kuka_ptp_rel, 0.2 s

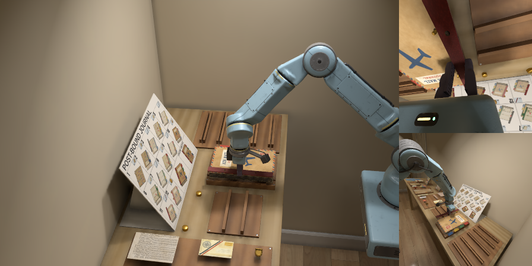R joints 24 48 32 98 -47 51 11, 600 -31 79, 0 1 -100, 2 100 1, 21. Torso joints 584. Base. Camera 455 1249 1240, 17 -78 -61, -98 -17 -5

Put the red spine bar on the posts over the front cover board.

PTP_REL {A1 0.64, A2 0.11, A3 -0.03, A4 0.02, A5 -0.05, A6 -0.12, A7 -0.81}
GRIP(0.0)
